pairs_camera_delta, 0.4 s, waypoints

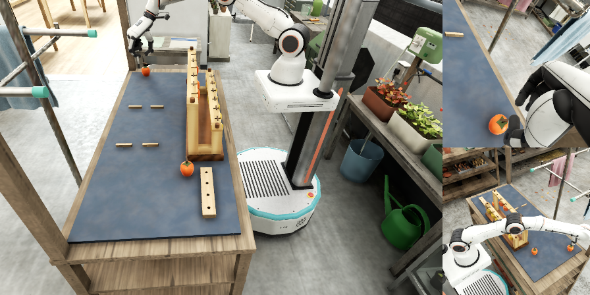R -425 -492 1414, -4 77 64, -76 39 -51, 9, tips 24 45 155, 25 89 157, 9 62 105, -14 57 94, -30 56 85. Base. Camera 1484, 6 -76 -64

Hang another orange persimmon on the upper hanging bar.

position x=-6 y=+7 z=+13 rotation rx=+0.1 ry=-0.7 rz=+0.3 grip=-1 thumb thumb_x=+0 thumb_y=+0 thumb_z=+0 index index_x=-1 index_y=+0 index_z=+0 middle middle_x=+0 middle_y=+0 middle_z=+0 ring ring_x=+0 ring_y=+0 ring_z=+0 little little_x=+0 little_y=+0 little_z=+0 | base forward=+0 left=+0 turn_left=+0.0
